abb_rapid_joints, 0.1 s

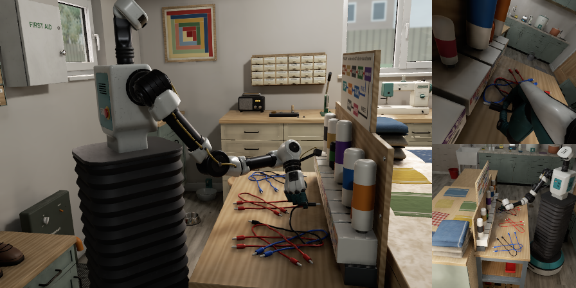R joints 29 10 61 -29 -105 135, 456 -443 70, 18 -22 -96, -76 -65 0, 0, tips 18 36 105, 19 52 108, 7 45 62, -10 43 56, -22 42 51. Torso joints 425. Base. Camera -472 -1286 593, 53 82 -22, 83 -55 -4
MoveAbsJ [28.6,10.3,61.4,-28.7,-105.5,134.8], vmax, fine, tool0;
g_MoveTo 0.0;
Set_thumb [18.0,36.1,105.3];
Set_index [19.1,51.9,108.5];
Set_middle [6.8,45.1,62.3];
Set_ring [-10.1,43.3,55.8];
Set_little [-21.8,41.6,50.7];
Set_torso [425.0];
Set_base [0.0,0.0,0.0];

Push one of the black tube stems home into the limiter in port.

MoveAbsJ [32.7,11.0,55.5,-26.1,-106.9,137.1], vmax, fine, tool0;
Set_thumb [19.1,48.2,99.3];
Set_index [22.1,37.9,98.4];
Set_ring [-10.3,43.6,55.6];
Set_little [-21.1,40.7,51.4];
